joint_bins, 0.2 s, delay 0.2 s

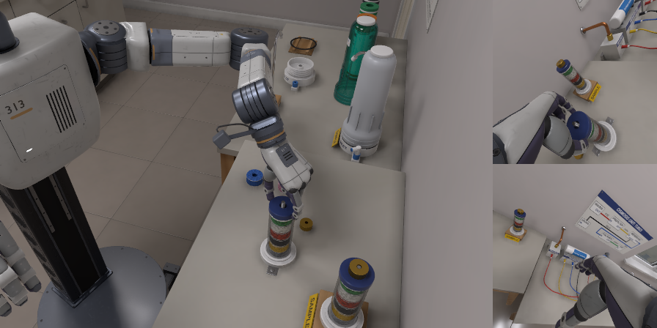R joints 120 60 -76 113 90 -99 52, 472 -257 416, 0 0 -100, 100 0 0, 96, tips 15 -12 123, 21 106 124, 4 106 125, -13 107 122, -28 104 102. L joints 78 50 -72 108 60 -74 45, 588 188 171, 0 0 -100, -98 21 0, 35, tips 16 -13 124, 15 -82 125, 6 -44 63, -10 -43 56, -22 -41 51. Torso joints 669. Base. Camera 843 -304 800, -42 60 -68, 81 58 1

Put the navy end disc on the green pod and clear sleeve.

128 128 128 128 128 128 128 255 128 128 128 128 128 128 128 128 128 128 128 128 128 128 128 130 128 129 127 130 126 127 124 128 133 128 128 124 128 128 128 132 128 129 130 128 129 130 128 128 128 128
